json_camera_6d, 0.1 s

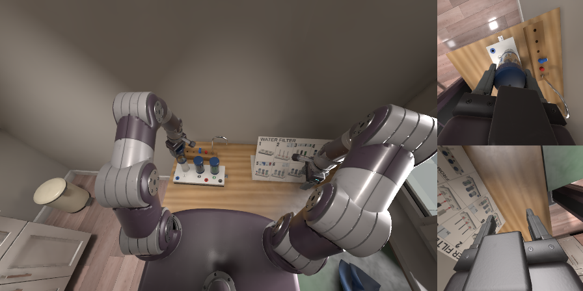R 389 157 700, 0 59 81, -28 78 -56, 68. L -216 27 824, -12 51 85, 56 -67 48, 59. Base. Camera 938, 0 -59 -81
{"right": {"position": [0.389, 0.157, 0.700], "rotation": [0.960, 0.227, -0.166, -0.282, 0.776, -0.564], "gripper": 0.068}, "left": {"position": [-0.216, 0.027, 0.824], "rotation": [-0.818, -0.537, 0.206, 0.562, -0.671, 0.484], "gripper": 0.059}, "base": [0.000, 0.000, 0.000]}

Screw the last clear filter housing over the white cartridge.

{"right": {"position": [0.389, 0.156, 0.701], "rotation": [0.960, 0.227, -0.166, -0.282, 0.776, -0.565], "gripper": 0.068}, "left": {"position": [-0.217, 0.044, 0.848], "rotation": [-0.821, -0.523, 0.228, 0.562, -0.673, 0.480], "gripper": 0.049}, "base": [0.000, 0.000, 0.000]}
